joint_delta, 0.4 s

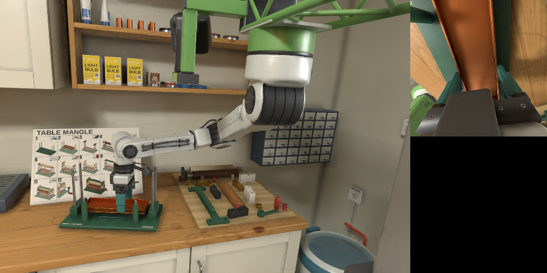R joints 4 65 -101 106 63 -87 27, 678 352 954, 0 0 -100, 98 -22 0, 75. Torso joints 573. Base. Camera -210 300 1423, 94 -25 -23, -24 -97 6

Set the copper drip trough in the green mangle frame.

R501486488487482514494489 B500500500
